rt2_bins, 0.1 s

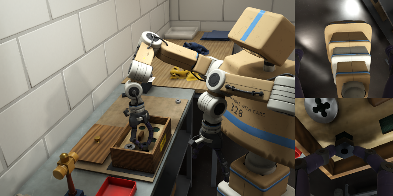R 421 -252 111, -2 17 -99, -99 -13 0, 23, tips 0 -19 144, 0 21 146. L 345 35 147, 0 0 -100, 0 -100 0, 126, tips 0 75 146, 0 -74 147. Camera 925 590 815, -48 -75 -45, -83 56 -6

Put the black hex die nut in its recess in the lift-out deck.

0 128 128 123 128 128 126 238 128 128 128 128 128 128 128 128 128 128 128 128 0 128 128 128 128 128 128
